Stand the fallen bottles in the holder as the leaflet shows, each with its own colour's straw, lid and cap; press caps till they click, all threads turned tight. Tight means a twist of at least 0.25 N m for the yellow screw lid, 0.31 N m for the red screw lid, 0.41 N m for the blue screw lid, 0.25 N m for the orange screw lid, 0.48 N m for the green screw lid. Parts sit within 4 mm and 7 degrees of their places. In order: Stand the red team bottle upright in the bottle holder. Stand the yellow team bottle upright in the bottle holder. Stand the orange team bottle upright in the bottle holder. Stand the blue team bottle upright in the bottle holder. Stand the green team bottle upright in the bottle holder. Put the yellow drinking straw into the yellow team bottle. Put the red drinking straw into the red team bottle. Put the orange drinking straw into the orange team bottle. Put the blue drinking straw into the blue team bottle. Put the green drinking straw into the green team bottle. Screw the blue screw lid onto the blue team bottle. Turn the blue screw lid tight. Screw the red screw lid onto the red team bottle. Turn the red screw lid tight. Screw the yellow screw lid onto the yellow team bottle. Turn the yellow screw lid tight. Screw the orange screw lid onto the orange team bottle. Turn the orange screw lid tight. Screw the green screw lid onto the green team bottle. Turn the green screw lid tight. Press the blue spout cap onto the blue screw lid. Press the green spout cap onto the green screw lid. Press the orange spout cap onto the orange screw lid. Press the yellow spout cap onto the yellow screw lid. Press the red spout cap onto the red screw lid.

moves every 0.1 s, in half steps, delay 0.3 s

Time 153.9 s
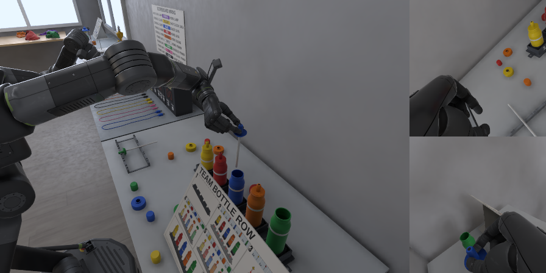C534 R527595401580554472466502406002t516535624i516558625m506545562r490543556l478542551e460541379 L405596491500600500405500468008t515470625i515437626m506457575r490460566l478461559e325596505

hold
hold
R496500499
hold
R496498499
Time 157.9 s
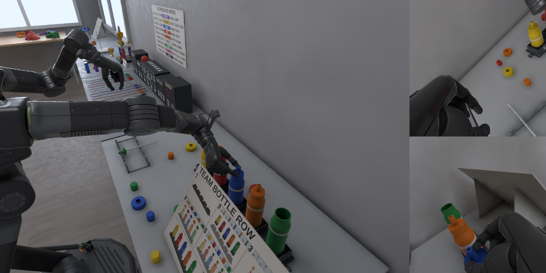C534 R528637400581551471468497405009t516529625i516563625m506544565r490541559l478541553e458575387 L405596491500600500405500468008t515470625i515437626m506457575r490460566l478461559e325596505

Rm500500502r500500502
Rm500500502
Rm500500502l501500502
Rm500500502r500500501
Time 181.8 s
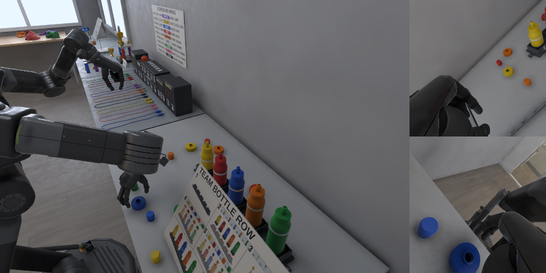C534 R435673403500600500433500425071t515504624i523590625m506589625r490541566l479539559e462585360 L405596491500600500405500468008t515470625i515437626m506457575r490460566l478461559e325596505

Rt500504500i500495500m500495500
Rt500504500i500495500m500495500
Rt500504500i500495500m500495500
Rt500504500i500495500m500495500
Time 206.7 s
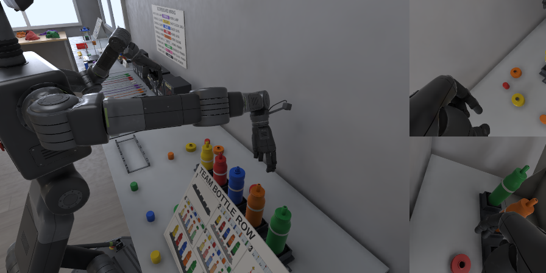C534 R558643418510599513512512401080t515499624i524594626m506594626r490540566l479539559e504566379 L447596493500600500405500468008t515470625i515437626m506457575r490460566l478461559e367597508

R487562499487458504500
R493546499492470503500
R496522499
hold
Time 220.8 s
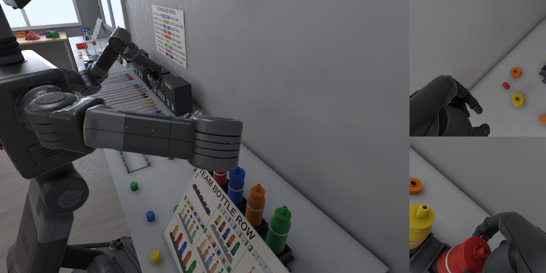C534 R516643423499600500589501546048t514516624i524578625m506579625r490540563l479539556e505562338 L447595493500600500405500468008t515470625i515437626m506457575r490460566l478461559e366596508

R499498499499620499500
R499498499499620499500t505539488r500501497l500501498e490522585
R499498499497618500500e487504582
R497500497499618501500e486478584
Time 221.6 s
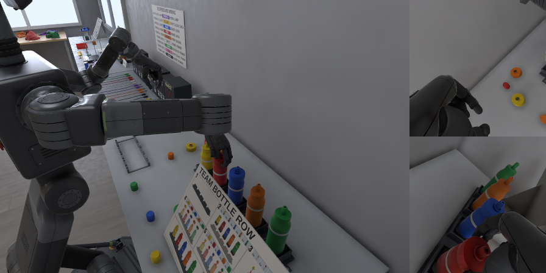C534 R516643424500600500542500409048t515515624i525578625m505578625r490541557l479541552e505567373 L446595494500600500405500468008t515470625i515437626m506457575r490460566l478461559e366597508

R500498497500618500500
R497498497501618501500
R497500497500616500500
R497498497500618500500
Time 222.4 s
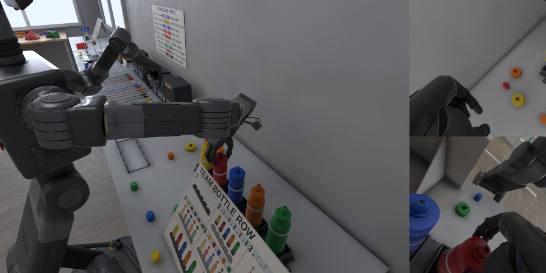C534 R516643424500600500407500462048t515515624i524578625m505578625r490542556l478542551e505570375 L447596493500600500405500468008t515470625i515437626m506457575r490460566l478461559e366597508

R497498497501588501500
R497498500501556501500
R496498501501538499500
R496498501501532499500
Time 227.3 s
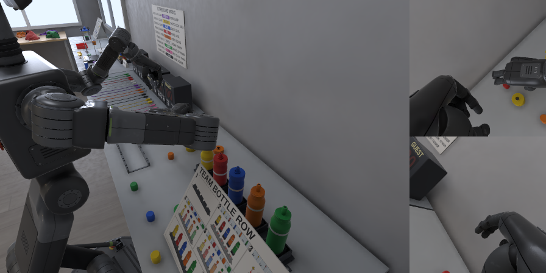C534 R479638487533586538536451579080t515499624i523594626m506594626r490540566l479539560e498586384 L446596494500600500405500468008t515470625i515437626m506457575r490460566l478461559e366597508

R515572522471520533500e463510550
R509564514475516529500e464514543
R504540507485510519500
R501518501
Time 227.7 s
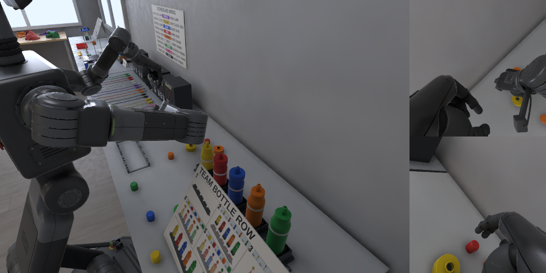C534 R482657493511599509561486578080t515499624i523594626m506594626r490540566l479539560e490590397 L446596494500600500405500468008t515470625i515437626m506457575r490460566l478461559e366596508

hold
hold
hold
hold
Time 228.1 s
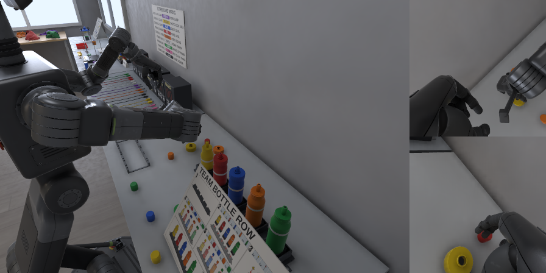C534 R483665495500600500567500574080t515499624i523594626m506594626r490540566l479539560e485592402 L446596494500600500405500468008t515470625i515437626m506457575r490460566l478461559e366597508

hold
R503498497
hold
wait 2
R499522496t500506500i500496500m500496500
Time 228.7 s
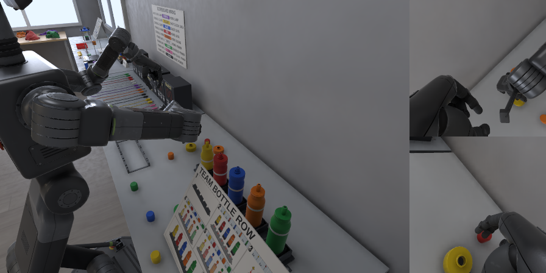C534 R483665494500600500567500575080t515499624i523594626m506594626r490540566l479539560e485592402 L446596494500600500405500468008t515470625i515437626m506457575r490460566l478461559e366597508

R496546496
R494558494t500506500i500496500m500495500
R499550496t500506500i500496500m500495500
R500544497t500505500i500496500m500495500
R500536497t500505500i500496500m500495500
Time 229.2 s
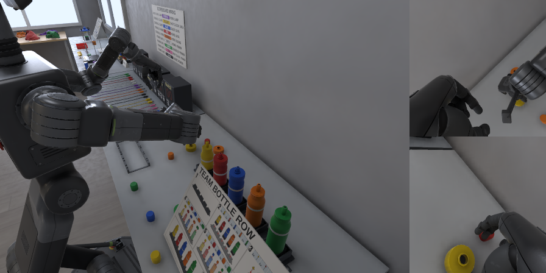C534 R483669494500600500567500575073t515504624i523591626m506591626r490540566l479539560e484594402 L446596494500600500405500468008t515470625i515437626m506457575r490460566l478461559e366597508

R500520497t500505500i501496500m500495500
Rt500505500i501496500m500495500
Rt500504500i500495500m500495500
Rt500504500i500495500m500494500
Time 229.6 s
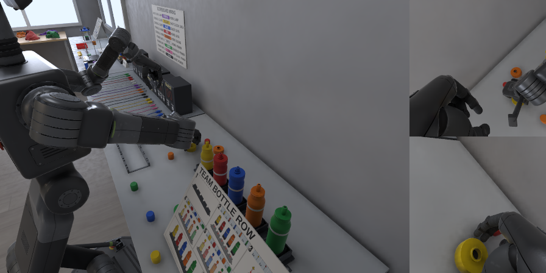C534 R482678494500600500567500575061t515510624i523586626m506585626r490540566l479539560e480599403 L446596494500600500405500468008t515470625i515437626m506457575r490460566l478461559e366597508

Rt500499500i500495500m500499499
Ri500495500
Rt500508500i499497500m500496499
Rt501524496i499491498m500488497r500500498l500500498
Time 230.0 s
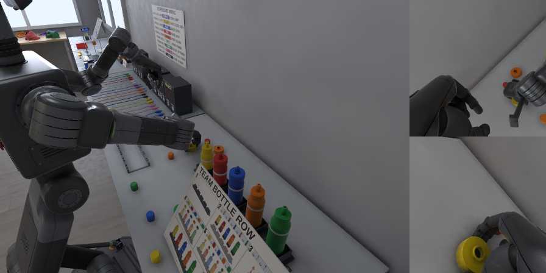C534 R483679494500600500567500575052t515513624i524581626m506580626r490540566l479539560e479600403 L446596494500600500405500468008t515470625i515437626m506457575r490460566l478461559e366597508

Rt503537491i498485497m500483496r500500497l501500497
R500482497500498500500t503539488i498482496m500481494r500500497
R501456496500494500500t503539488i498480496m500479494r500500497l501501497e524472495
R503438491501484501500r500500497
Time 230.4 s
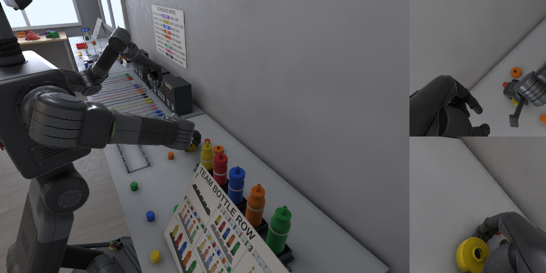C534 R483679494500600500567500575050t515514624i524579626m506578625r490540565l479539559e479600403 L446596494500600500405500468008t515470625i515437626m506457575r490460566l478461559e366597508

R507442484500470500500r500500497l500500498
R508450477500456500500r500500497l500500498
R511454472500446500500
R514454466500436500500r500501498l500501498e550446454
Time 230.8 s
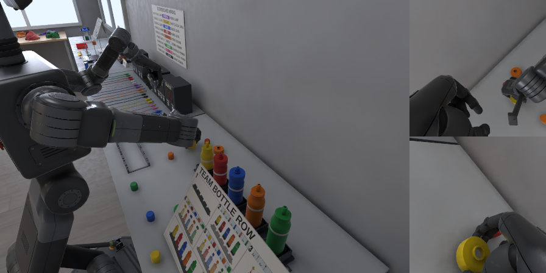C534 R483673494500600500563500578048t515516624i524578625m506578625r490540561l479540555e484596402 L446596494500600500405500468008t515470625i515437626m506457575r490460566l478461559e366597508

R515454462499430501500e547434457
R518454462499430501500
R516460463500434500500r499501499l500501499
R515462467501438501500
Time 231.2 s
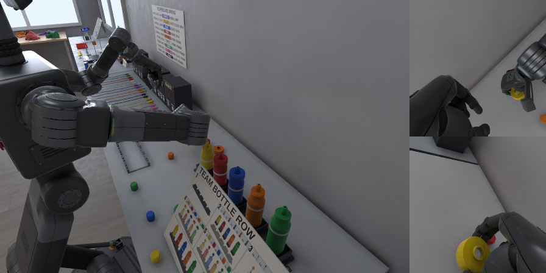C534 R485664489501600500533500595048t515516624i524578625m506578625r490540558l479540553e493588393 L446596494500600500405500468008t515470625i515437626m506457575r490460566l478461559e366597508

R514466466501438501500
R514466466499438501500t504538488r500501499l500500499
R514468463499434501500
R515464462500428500500
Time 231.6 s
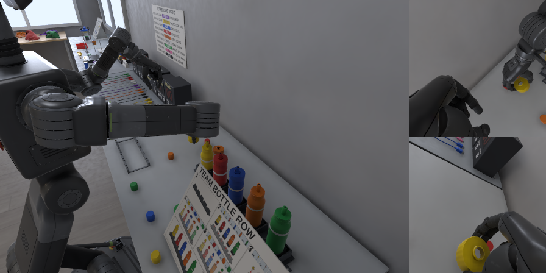C534 R488656482501600500488500599048t515516624i524578625m506578625r490542557l478542552e499578386 L446596494500600500405500468008t515470625i515437626m506457575r490460566l478461559e366597508

R515464459501426501500
R516462457500424500500
R516464457500424500500e493488527
R516464457499424499500
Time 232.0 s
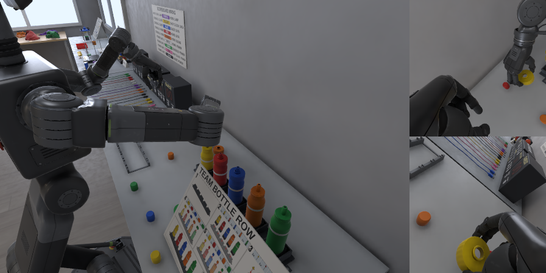C534 R491650475501600500447500585048t516516624i524578625m506578625r490542556l478542551e500581382 L446596494500600500405500468008t515470625i515437626m506457575r490460566l478461559e366597508

R518464456499424499500
R518464456499424499500
R518464456499426499500
R518462456499424499500
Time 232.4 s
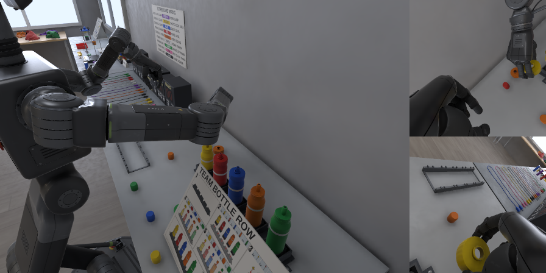C534 R494643467500600502412500548048t516516624i524578625m506578625r490542556l478542551e500579385 L446595494500600500405500468008t515470625i515437626m506457575r490460566l478461559e366597508

R519464454497426497500e489470537
R519466454497428497500
R519470454497436497500
R518476456497444497500
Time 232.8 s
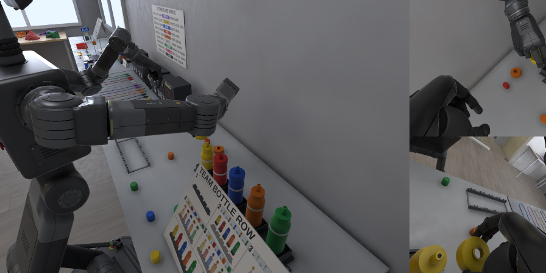C534 R498636458500600502400500499048t516516624i524578625m506578625r490542556l478542551e498576391 L446596494500600500405500468008t515470625i515437626m506457575r490460566l478461559e366597508

R514490463497452497500
R511506474499458499500
R504514487497470500500
R501510493
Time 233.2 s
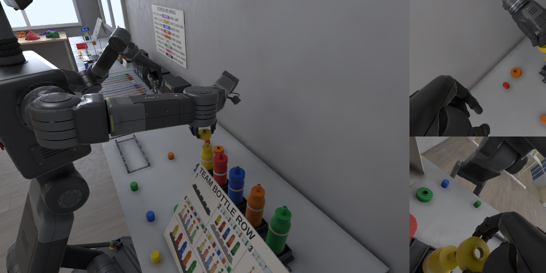C534 R501630450500600502410501456048t516516624i524578625m506578625r490542556l478542551e498571393 L446596494500600500405500468008t515470625i515437626m506457575r490460566l478461559e366597508

R499502499499496499500
hold
hold
hold
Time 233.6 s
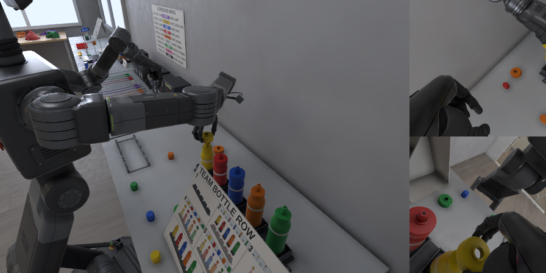C534 R503632447500600501422500438048t516516624i524578625m506578625r490542556l478542551e497572394 L446596494500600500405500468008t515470625i515437626m506457575r490460566l478461559e366597508

hold
R497498497
hold
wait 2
R500502500501500501500
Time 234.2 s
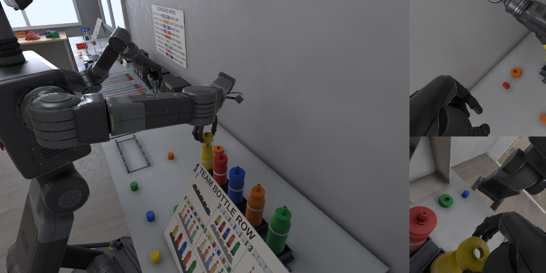C534 R503632447500600500422500438048t516516624i524578625m506578625r490542556l478542551e497572394 L446596494500600500405500468008t515470625i515437626m506457575r490460566l478461559e366597508

R503510503503500503500
R501526501
R500540500e490514510
R499544499
R499536499501500499500
R499530499
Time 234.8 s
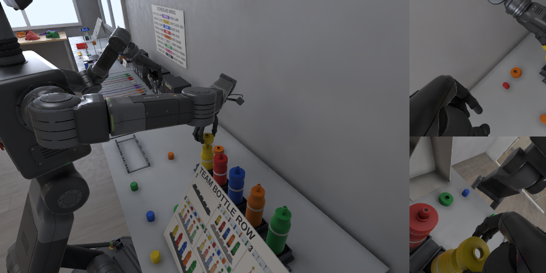C534 R503635447499600502422500438048t516516624i524578625m506578625r490542556l478542551e496573395 L446596494500600500405500468008t515470625i515437626m506457575r490460566l478461559e366597508

R497524497501504499500
R497514497500524500500
R500504497500548500500
R500500497500578500500
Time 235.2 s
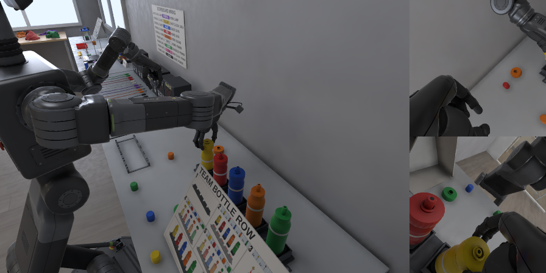C534 R503643448499600502422501438048t516516624i524578625m506578625r490542556l478542551e495576396 L446596494500600500405500468008t515470625i515437626m506457575r490460566l478461559e366597508

R501500496500598500500e535508420
R501500496501610501500
R501500496503612500500
R501500496503614500500e529502378
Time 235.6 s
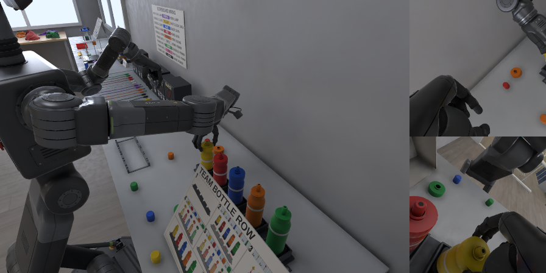C534 R503645448500600502407501463048t516516624i524578625m506578625r490542556l478542551e497579391 L446596494500600500405500468008t515470625i515437626m506457575r490460566l478461559e366597508

R500500494500612500500
R500500494500612500500
R499500496500608500500e510478412
R499500496503594500500e509462436
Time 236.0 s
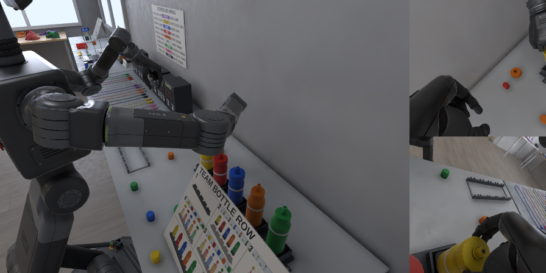C534 R503645447502600502407501536048t516516624i524578625m506578625r490542556l478542551e504580370 L446596493500600500405500468008t515470625i515437626m506457575r490460566l478461559e366597508

R499500496501580499500
R499500496500570500500
R497500497500566500500
R497500497500562500500e503476494
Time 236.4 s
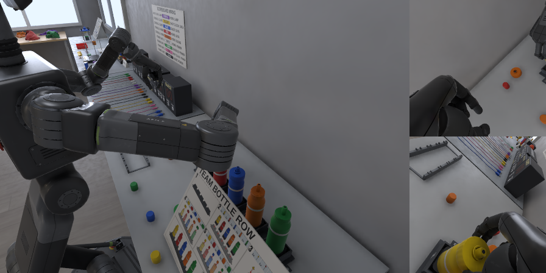C534 R503645447502600500453501589048t516516624i524578625m506578625r490542556l478542551e506575353 L446596493500600500405500468008t515470625i515437626m506457575r490460566l478461559e366597508

R497500497500562500500
R497500497500564500500
R497500497499574499500
R497500497499586499500
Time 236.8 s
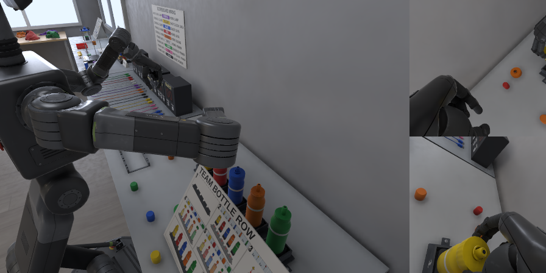C534 R503645447502600500497500600048t516516624i524578625m506578625r490542556l478542551e507570349 L446596494500600500405500468008t515470625i515437626m506457575r490460566l478461559e366597508

R497500500500598500500
R497500500500606500500e494534564
R497500500499610501500
R497500500499612501500
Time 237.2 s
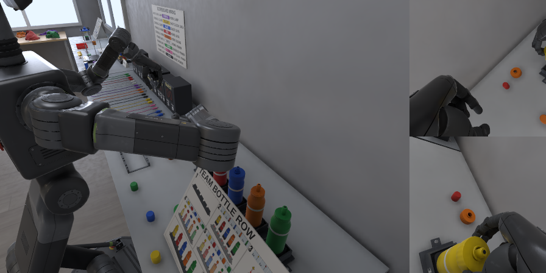C534 R503645447502600499544500590048t516516624i524578625m506578625r490542556l478542551e506574350 L447596493500600500405500468008t515470625i515437626m506457575r490460566l478461559e367597508

R496500501499614501500e478536598
R496500501497614500500
R496500499497616500500e465534597
R496500499497614500500e468508594
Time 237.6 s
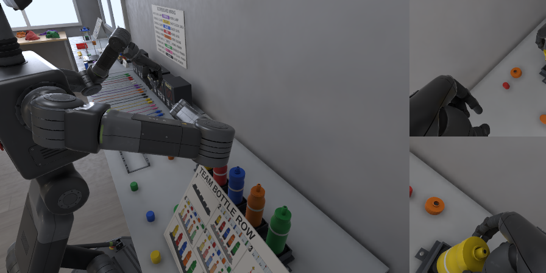C534 R503645447500600499593500538048t516516624i524578625m506578625r490542556l478542551e504581363 L446596493500600500405500468008t515470625i515437626m506457575r490460566l478461559e367597508

R496500499497612500500e475474590
R497500500499612501500e477452587
R499500499499614501500e477446575
R499500499499612501500e476452563
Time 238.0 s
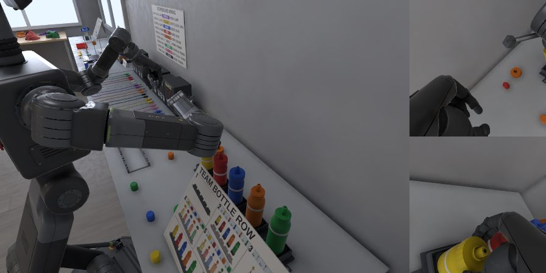C534 R503645447499600500593501462048t516516624i524578625m506578625r490542556l478542551e499586381 L446596494500600500405500468008t515470625i515437626m506457575r490460566l478461559e366597508

R499498499499592501500e480464544
R499498499501550501500
hold
hold
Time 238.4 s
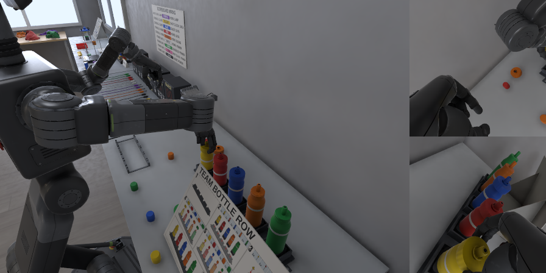C534 R503645447499600500541500409048t516516624i524578625m506578625r490542556l478542551e495576396 L446596494500600500405500468008t515470625i515437626m506457575r490460566l478461559e366597508

hold
R500498497499498499500t501530493i498485498m500484496e497494506
R500498497499496496500t500510499i499495500m500494499e497488509
Rt500499500i500501500m500501500e499486504
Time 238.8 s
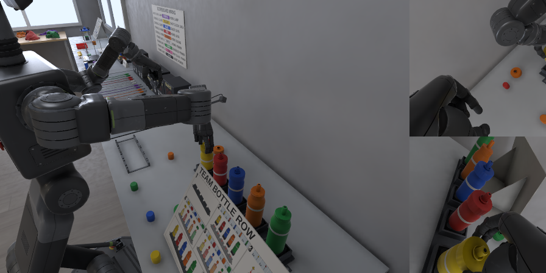C534 R503645447498600501519501402048t516516624i524578625m506578625r490542556l478542551e494574399 L446596494500600500405500468008t515470625i515437626m506457575r490460566l478461559e366597508

R500500497501496499500t500499500i500501500m500501500
R500500497500492500500t500499500i500502500m500502500
R500498497500484500500t500499500i500502500m500502500
R500498497500468500500t500494500i500505500m500505500r500499501l500499501e506484494
